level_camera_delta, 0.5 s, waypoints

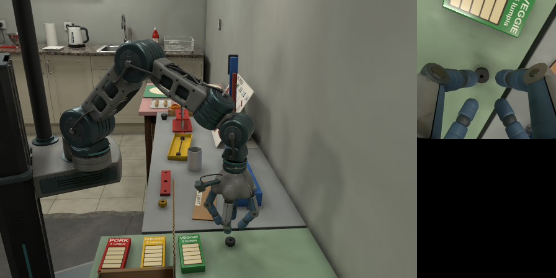R 76 534 718, 0 100 1, 26 -1 97, 40, tips 0 -29 157, 30 0 157, 0 30 157, -30 0 157. Base. Camera 608, 1 39 92, 100 -3 0

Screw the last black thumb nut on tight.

R499501493499497499501i500500500m500500500r500500500 B500500500
